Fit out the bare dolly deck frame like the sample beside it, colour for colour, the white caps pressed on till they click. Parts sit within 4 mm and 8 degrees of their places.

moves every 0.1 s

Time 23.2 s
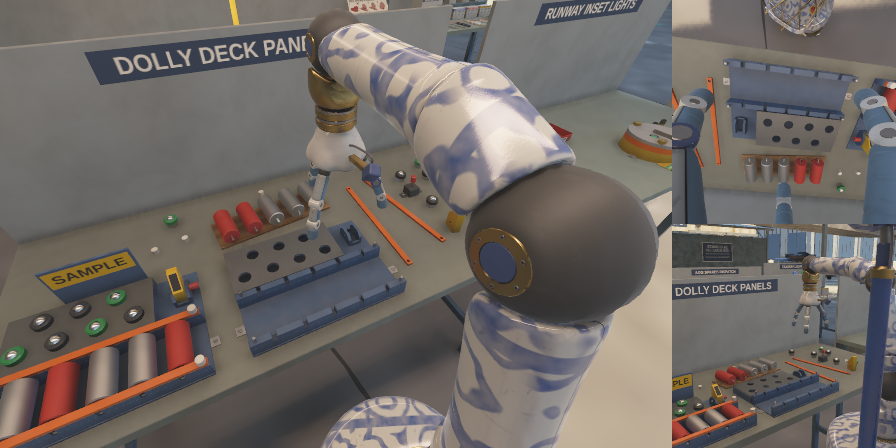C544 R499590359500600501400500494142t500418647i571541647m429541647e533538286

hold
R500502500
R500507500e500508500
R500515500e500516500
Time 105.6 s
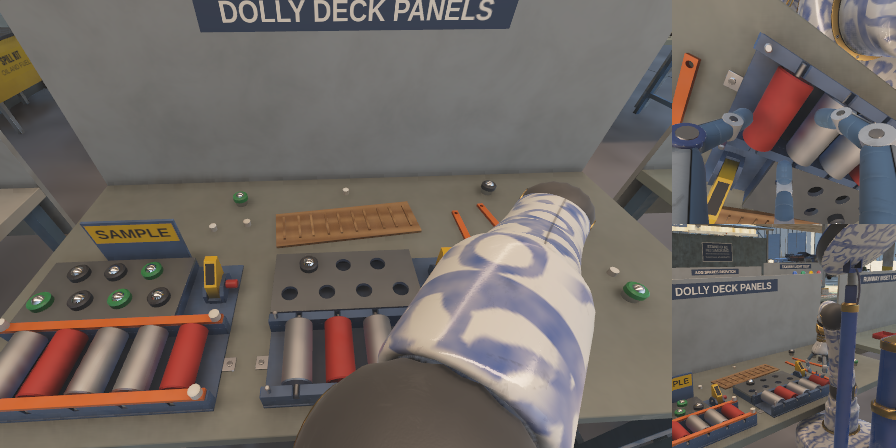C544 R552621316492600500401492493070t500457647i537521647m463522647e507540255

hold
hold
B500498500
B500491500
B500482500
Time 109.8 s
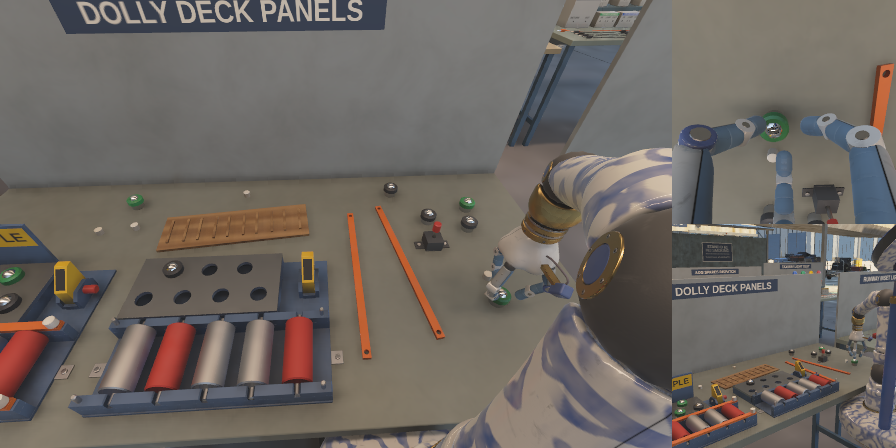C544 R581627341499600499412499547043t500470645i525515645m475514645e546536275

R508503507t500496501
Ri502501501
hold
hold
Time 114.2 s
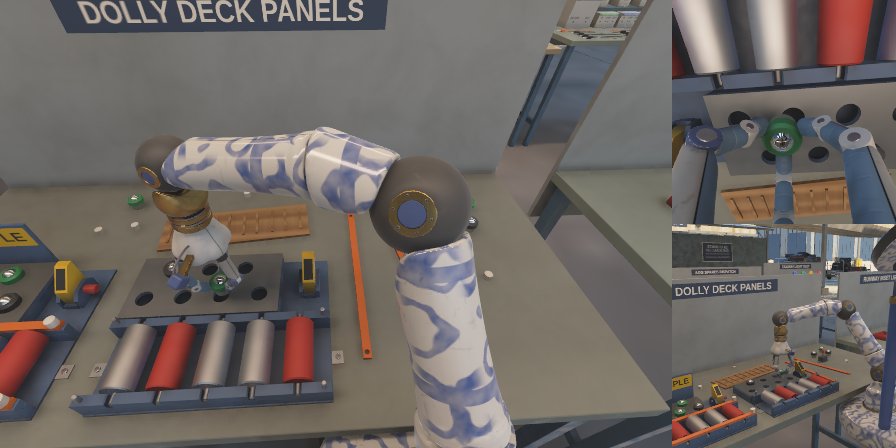C544 R443621339501600500414501551034t500474646i520512646m478513646e520551310

R488509500
R496505500
hold
hold
hold
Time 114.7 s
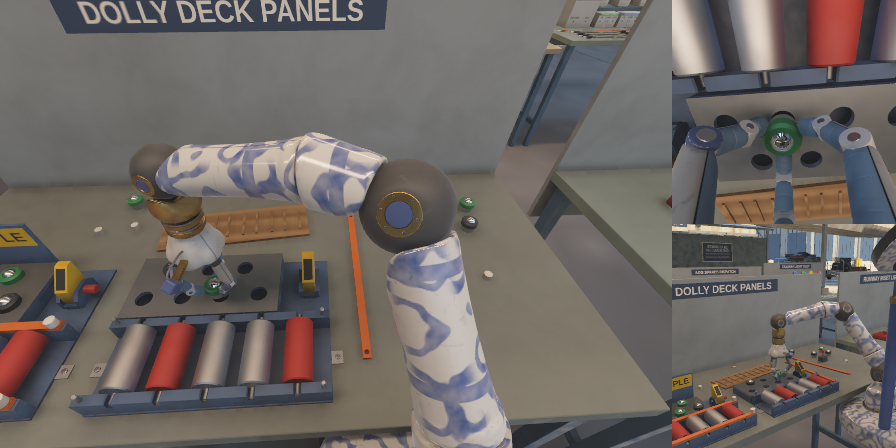C544 R441623339500600500414500551034t500474646i520512646m478513646e517553312

R501504502501500500500
R500508503
R500510502501500500500
R500511501
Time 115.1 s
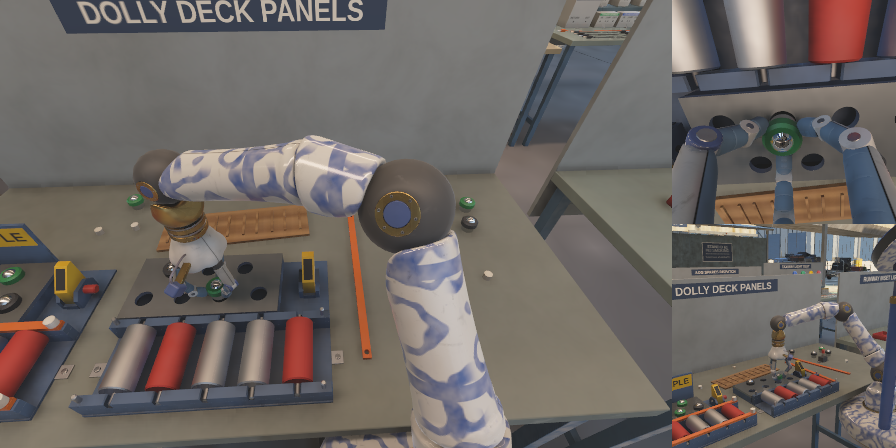C544 R441626340501600501414500551034t500474646i520512646m478513646e517553312

R501509500
R500507500i481488490m521488488
hold
R500501500
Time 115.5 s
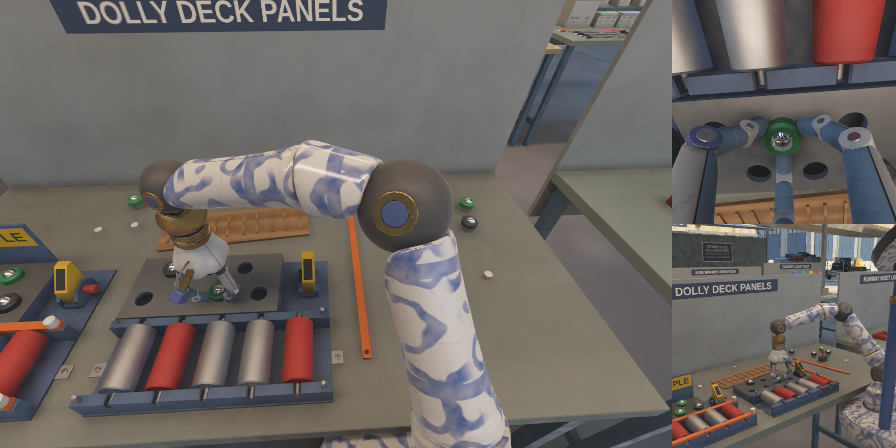C544 R441629340501600501414500551034t500474646i520512646m478513646e517554313

hold
hold
R500500500t500512495i485491493m516491492
Rt500504499i495497498m506497498
R501500500t500499500i501500500m499500500
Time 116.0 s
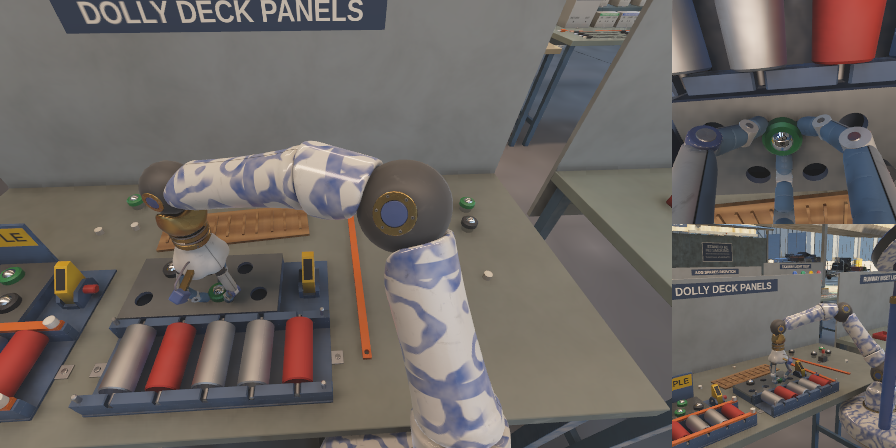C544 R441630340501600501414500551035t500473646i521512647m478513646e517554313

Rt500499500i501501500m499500500
Rt500499500i501501500m499501500
Rt500498500i501501500m499501500
Rt500494500i506503500m495503500
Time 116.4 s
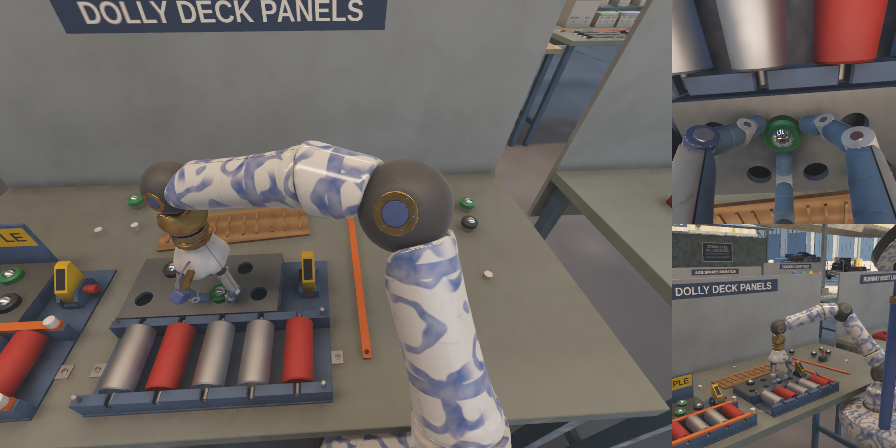C544 R441629340500600501414500551040t500471647i523513647m476514646e517554313

Rt500492500i508505500m493504500
Rt500495500m494503500
hold
R500497500t500502500i500500499m500499500
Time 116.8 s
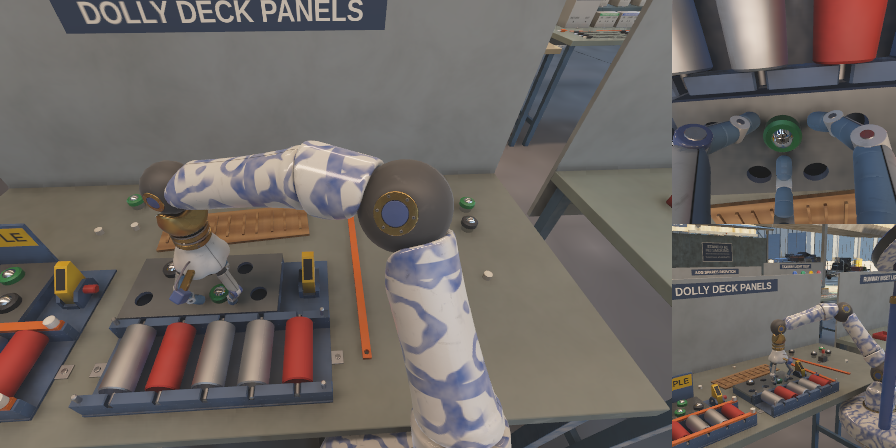C544 R441629340501600501414500551055t500464647i531517647m469518646e517554313

R500484500i499500500m501499500
R501470501t500501500
R508467504500501500500e507494495
R518472510501504500500
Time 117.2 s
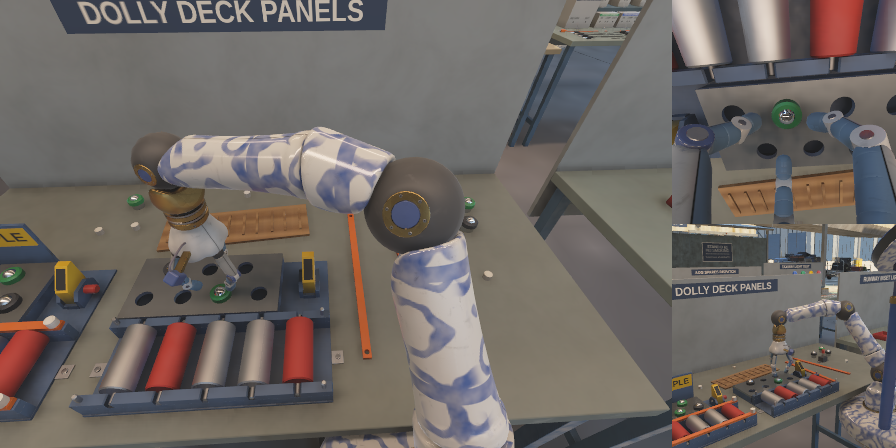C544 R444618341500600502415499552052t500466647i530517647m470517646e518552311

R535479519501508500500
R549483525501510499500
R557487529501512499500
R558490530501512499500
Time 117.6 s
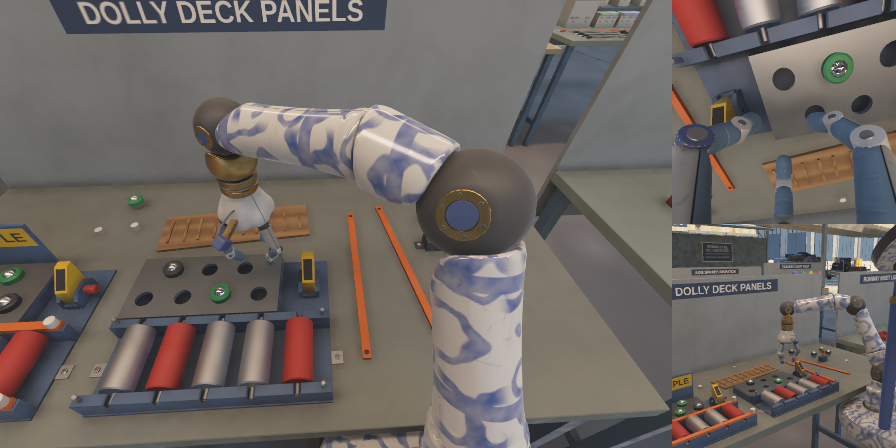C544 R465611353501600503424498565052t500466647i530517647m470517646e529546305

R558493530502512499500e525493488
R558495530502513500500
R558498530502513500500
R558500530502512499500
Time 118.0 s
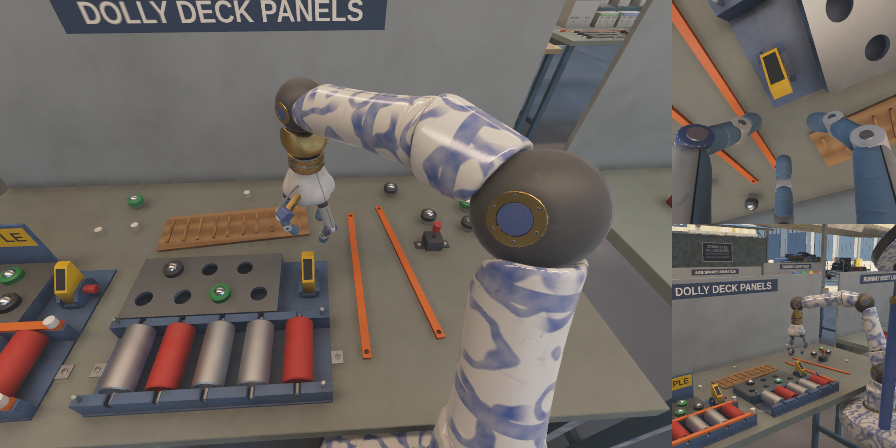C544 R490609366501600506438496578052t500466647i530517647m470517646e539543300

R558501530501512499500
R558502530502512499500
R558504530502513500500
R558505530502513500500e519507509
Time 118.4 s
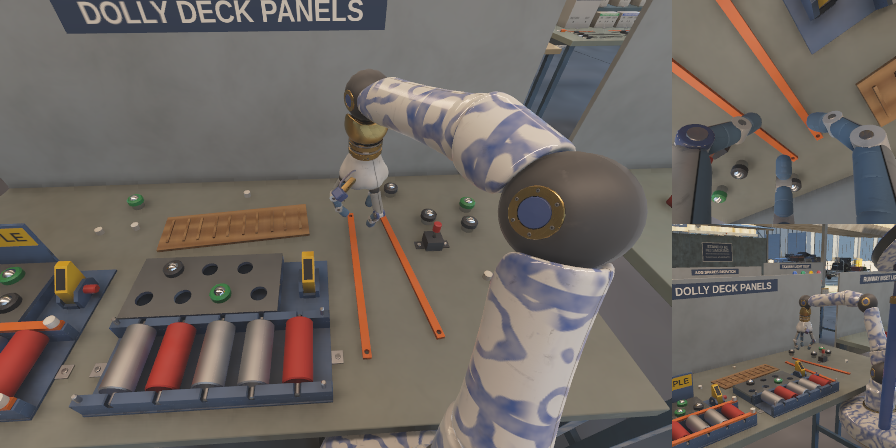C544 R515611380502600507454495589052t500466647i530517647m470517646e546544300

R558506531502512500500e520510512
R557507530502512500500e519512514
R557508530502512499500e518513515
R558509530503512499500e518516517
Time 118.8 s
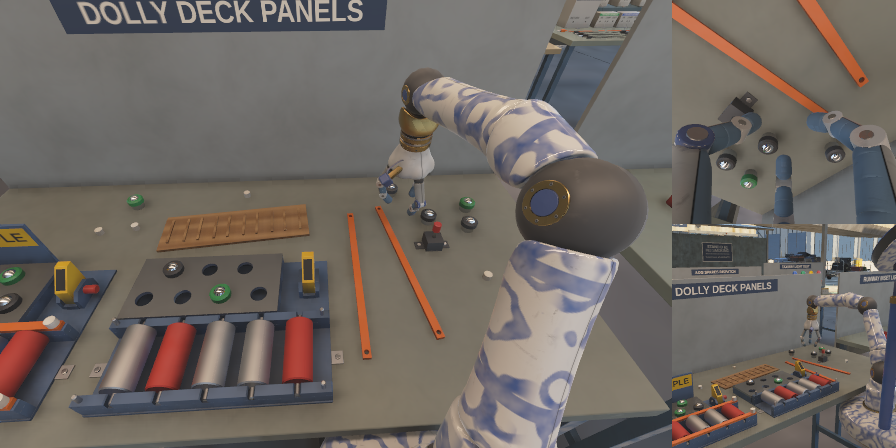C544 R541614393503600509470492595052t500466647i530517647m471517646e555550307

R557510530503512500500e519519518
R558511530503513500500
R558512530502513500500
R557513530502512500500
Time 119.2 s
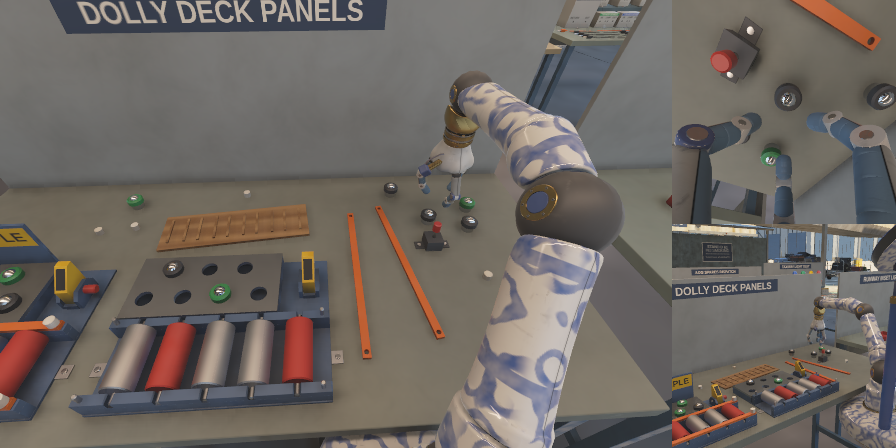C544 R563618404504599511487490599052t500466647i530517647m471517646e563560317

R556514530503512500500
R553514529503511500500
R540513522503509500500
R524512514502506499500
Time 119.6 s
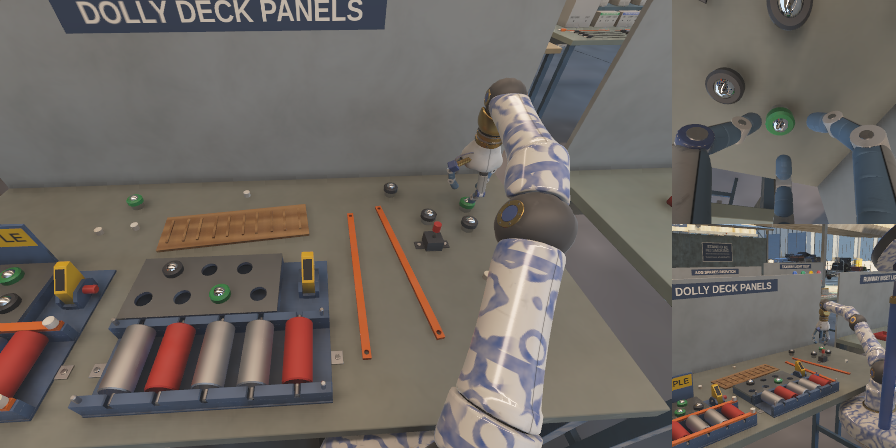C544 R585624416504599513503487599052t500466647i530517647m471517646e567576329

R510509507
R502507504
R500503501500500500500
hold
